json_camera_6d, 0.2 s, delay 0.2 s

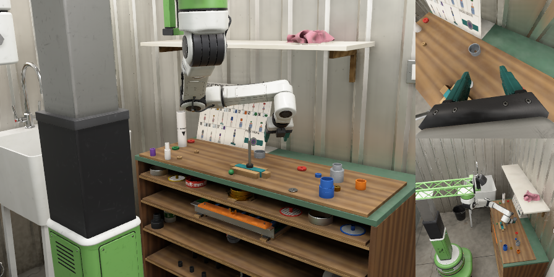R 270 -4 1787, -2 50 87, 100 -4 5, 66. Base. Camera 607, -3 -97 -26
{"arm": {"position": [0.270, -0.004, 1.787], "rotation": [-0.058, -0.867, 0.495, 0.998, -0.041, 0.045], "gripper": 0.066}, "base": [0.000, 0.000, 0.000]}

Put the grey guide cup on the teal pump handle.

{"arm": {"position": [0.243, -0.018, 1.889], "rotation": [-0.039, -0.864, 0.502, 0.999, -0.037, 0.013], "gripper": 0.066}, "base": [0.000, 0.000, 0.000]}
